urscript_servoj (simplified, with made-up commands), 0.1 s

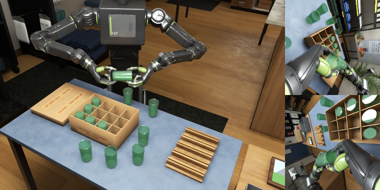R joints 65 55 -78 118 -98 28 -50, 467 -36 258, 3 100 3, 57 1 -82, 28, tips 15 16 124, 15 74 125, 7 44 71, -10 40 63, -21 40 57. L joints 40 53 -50 119 77 -33 110, 467 40 259, -1 -100 -1, -76 0 65, 49, tips 15 -14 124, 24 -80 125, 6 -77 125, -10 -43 56, -22 -42 51. Torso joints 465. Base. Camera 1606 72 981, -80 3 -60, 2 100 3
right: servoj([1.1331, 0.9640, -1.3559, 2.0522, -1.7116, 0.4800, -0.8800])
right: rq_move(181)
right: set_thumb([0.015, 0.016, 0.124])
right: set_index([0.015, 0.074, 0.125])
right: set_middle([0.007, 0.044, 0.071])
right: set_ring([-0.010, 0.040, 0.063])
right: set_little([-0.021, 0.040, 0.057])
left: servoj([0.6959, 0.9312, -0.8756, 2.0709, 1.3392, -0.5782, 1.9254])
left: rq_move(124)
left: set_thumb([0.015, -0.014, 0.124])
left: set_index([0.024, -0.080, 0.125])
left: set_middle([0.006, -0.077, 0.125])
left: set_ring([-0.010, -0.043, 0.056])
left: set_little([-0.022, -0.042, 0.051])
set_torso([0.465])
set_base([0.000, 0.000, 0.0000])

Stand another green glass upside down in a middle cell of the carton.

right: servoj([1.1278, 0.9630, -1.3577, 2.0491, -1.7145, 0.4755, -0.8839])
right: rq_move(221)
right: set_thumb([0.017, 0.044, 0.118])
right: set_index([0.018, 0.050, 0.118])
right: set_middle([0.007, 0.044, 0.068])
right: set_ring([-0.010, 0.040, 0.060])
right: set_little([-0.021, 0.040, 0.055])
left: servoj([0.6920, 0.9254, -0.8790, 2.0642, 1.3360, -0.5748, 1.9200])
left: rq_move(103)
left: set_thumb([0.015, -0.009, 0.124])
left: set_index([0.024, -0.085, 0.125])
left: set_middle([0.006, -0.082, 0.125])
left: set_little([-0.021, -0.041, 0.051])
set_base([0.000, 0.000, 0.0002])
